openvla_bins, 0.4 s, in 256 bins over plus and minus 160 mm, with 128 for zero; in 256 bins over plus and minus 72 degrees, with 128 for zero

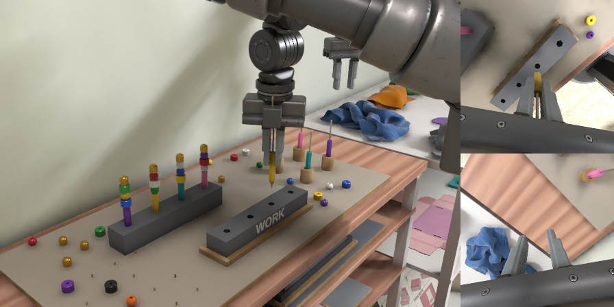R 299 -182 1284, 0 92 38, -97 9 -22, 30. L 81 9 926, 0 92 39, 98 7 -18, 10. Base. Camera 521, 0 -92 -39

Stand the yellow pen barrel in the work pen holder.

128 128 128 128 128 128 69 128 131 129 128 128 128 18 128 128 128
